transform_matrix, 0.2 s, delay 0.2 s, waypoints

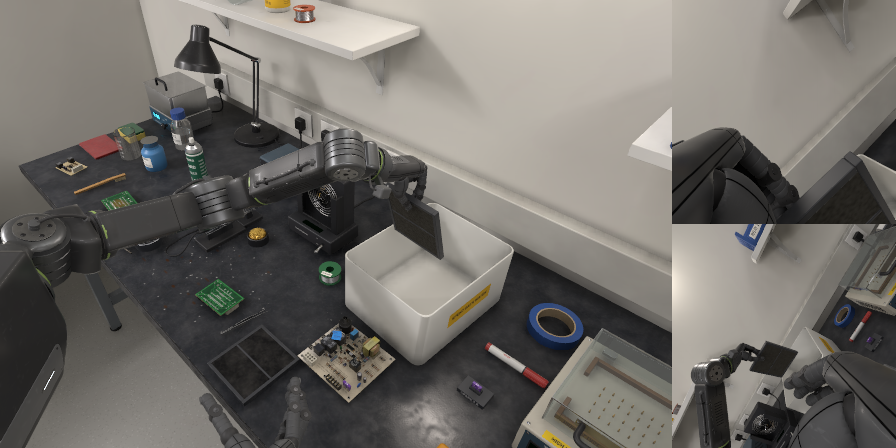R 450 -42 384, -35 93 14, 88 37 -31, 81, tips 13 -10 103, 18 89 104, 3 90 105, -11 90 102, -24 88 86. L 694 412 323, 34 12 -93, -79 -50 -35, 5, tips 12 -14 104, 18 -33 102, 4 -31 101, -9 -36 47, -18 -35 43. Camera 550 -330 858, -2 78 -63, 100 1 -1
right matrix: 0.335 0.877 -0.345 0.450 -0.013 0.371 0.929 -0.042 0.942 -0.307 0.135 0.384; gripper: 0.081; thumb: 0.013 -0.010 0.103; index: 0.018 0.089 0.104; middle: 0.003 0.090 0.105; ring: -0.011 0.090 0.102; little: -0.024 0.088 0.086
left matrix: 0.510 -0.792 0.336 0.694 -0.857 -0.501 0.119 0.412 0.074 -0.349 -0.934 0.323; gripper: 0.005; thumb: 0.012 -0.014 0.104; index: 0.018 -0.033 0.102; middle: 0.004 -0.031 0.101; ring: -0.009 -0.036 0.047; little: -0.018 -0.035 0.043

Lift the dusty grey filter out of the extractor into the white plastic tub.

right matrix: 0.335 0.877 -0.346 0.450 -0.013 0.371 0.929 -0.041 0.942 -0.307 0.135 0.384
left matrix: 0.510 -0.791 0.339 0.697 -0.857 -0.501 0.119 0.410 0.076 -0.351 -0.933 0.322; gripper: 0.000; thumb: 0.013 -0.033 0.100; index: 0.015 -0.028 0.098; middle: 0.003 -0.025 0.097; ring: -0.009 -0.035 0.047
